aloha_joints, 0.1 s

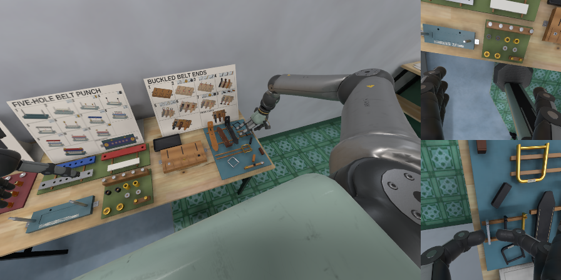R joints 89 60 -117 74 -59 15 22, 531 -471 51, 1 15 -99, 8 98 15, 13, tips 0 -16 129, 23 102 130, 0 14 131, -23 100 131. L joints 152 61 -136 128 -84 28 -123, 400 338 347, 0 0 -100, 0 -100 0, 126, tips 0 76 145, 23 -74 147, 0 -74 147, -23 -74 147. Torso joints 790. Base. Head -22 54. Camera 122 -28 707, 54 -22 -81, -37 -93 0
[2.661, 1.059, -2.367, 2.227, -1.459, 0.491, -2.150, 1.00, 0.000, 0.076, 0.145, 0.023, -0.074, 0.147, 0.000, -0.074, 0.147, -0.023, -0.074, 0.147, 1.545, 1.046, -2.043, 1.295, -1.034, 0.259, 0.377, 0.10, 0.000, -0.016, 0.129, 0.023, 0.102, 0.130, 0.000, 0.014, 0.131, -0.023, 0.100, 0.131, 0.790, 0.000, 0.000, 0.000, -0.384, 0.943]

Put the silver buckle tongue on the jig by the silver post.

[2.661, 1.060, -2.368, 2.228, -1.460, 0.491, -2.149, 1.00, 0.000, 0.076, 0.145, 0.023, -0.074, 0.147, 0.000, -0.074, 0.147, -0.023, -0.074, 0.147, 1.518, 1.037, -2.041, 1.280, -1.009, 0.255, 0.378, 0.11, 0.000, -0.017, 0.129, 0.023, 0.103, 0.129, 0.000, 0.015, 0.131, -0.023, 0.103, 0.129, 0.790, 0.000, 0.000, 0.000, -0.381, 0.944]
